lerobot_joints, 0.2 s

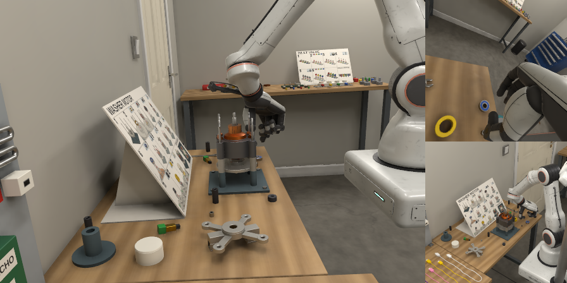R joints 22 13 125 -62 69 112, 395 -281 855, 0 0 -100, -56 -83 0, 25, tips 24 34 154, 24 99 156, 9 62 105, -14 57 93, -30 56 85. Torso joints 470. Base. Camera 528 767 1165, 2 -96 -27, -100 0 -6
{"j1.pos": 22.0, "j2.pos": 13.2, "j3.pos": 125.0, "j4.pos": -62.4, "j5.pos": 69.5, "j6.pos": 111.6, "grip.pos": 18, "thumb_x.pos": 23.7, "thumb_y.pos": 34.0, "thumb_z.pos": 154.4, "index_x.pos": 23.9, "index_y.pos": 98.6, "index_z.pos": 156.0, "middle_x.pos": 8.8, "middle_y.pos": 61.8, "middle_z.pos": 105.0, "ring_x.pos": -13.9, "ring_y.pos": 57.3, "ring_z.pos": 93.3, "little_x.pos": -30.4, "little_y.pos": 55.7, "little_z.pos": 84.5, "t1.pos": 470.2, "forward.pos": 0.0, "left.pos": 0.0, "turn_left.pos": 0.0}

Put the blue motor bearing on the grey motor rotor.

{"j1.pos": 23.2, "j2.pos": 16.9, "j3.pos": 123.0, "j4.pos": -62.1, "j5.pos": 68.8, "j6.pos": 114.2, "grip.pos": 18, "thumb_x.pos": 23.3, "thumb_y.pos": 34.6, "thumb_z.pos": 154.7, "index_x.pos": 23.9, "index_y.pos": 99.0, "index_z.pos": 156.1, "middle_x.pos": 8.8, "middle_y.pos": 61.8, "middle_z.pos": 105.3, "ring_x.pos": -14.0, "ring_y.pos": 57.4, "ring_z.pos": 93.5, "little_x.pos": -30.0, "little_y.pos": 55.1, "little_z.pos": 84.0, "t1.pos": 470.3, "forward.pos": 0.0, "left.pos": 0.0, "turn_left.pos": 0.0}
